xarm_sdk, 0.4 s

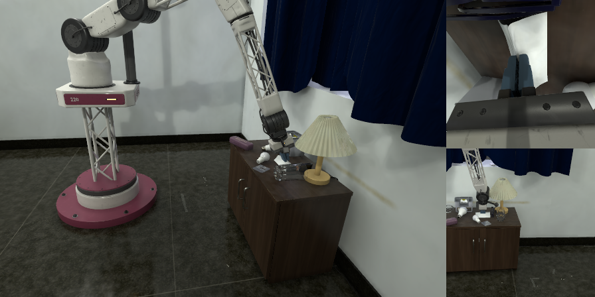R 488 877 452, 0 38 -93, 0 -93 -38, 2. Camera 1473 351 928, -90 21 -38, 21 98 4
arm.set_servo_cartesian([488.5, 876.6, 452.4, -158.0, 0.1, -0.1])
arm.set_gripper_position(17)

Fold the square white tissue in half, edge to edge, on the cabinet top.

arm.set_servo_cartesian([488.4, 885.2, 458.7, -149.3, 0.1, 0.2])
arm.set_gripper_position(0)
